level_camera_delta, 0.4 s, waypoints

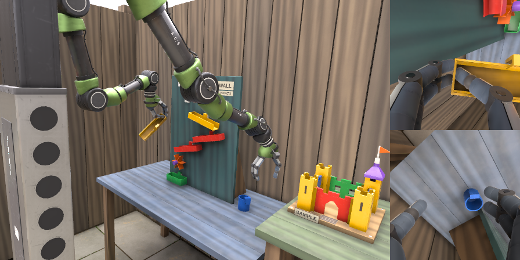R 331 388 1044, 0 100 0, -96 0 -27, 78, tips 0 -48 146, 12 47 147, -12 47 146. L -174 186 1416, 48 71 51, -58 69 -43, 0, tips 0 6 144, 12 -7 146, -12 -7 146. Base. Camera 588, 1 18 98, 100 -4 0

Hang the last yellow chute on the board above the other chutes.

R500500500500500500501t500500500i500500500m500500501 L520436505480441462500t500473483i500525486m500525486 B500500500
